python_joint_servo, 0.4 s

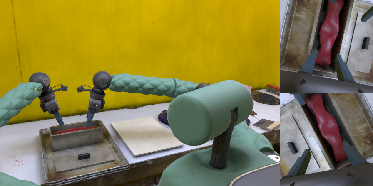R joints 99 18 -84 95 -83 79 3, 765 163 151, 10 31 -94, 96 -27 1, 76. L joints 96 55 -79 97 -70 90 -45, 795 289 155, 0 -35 -94, -100 0 0, 42. Torso joints 489. Base. Camera -340 405 682, 86 -39 -33, -41 -91 3
right.servo_j([1.734, 0.321, -1.464, 1.650, -1.442, 1.374, 0.049])
right.gripper.move(0.076)
left.servo_j([1.672, 0.959, -1.387, 1.702, -1.227, 1.571, -0.784])
left.gripper.move(0.042)
torso.move(0.489)
base.move(0.000, 0.000, 0.000)

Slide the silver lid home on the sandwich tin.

right.servo_j([1.775, 0.332, -1.503, 1.779, -1.552, 1.340, 0.489])
left.servo_j([1.650, 0.996, -1.364, 1.688, -1.185, 1.548, -0.831])
torso.move(0.491)
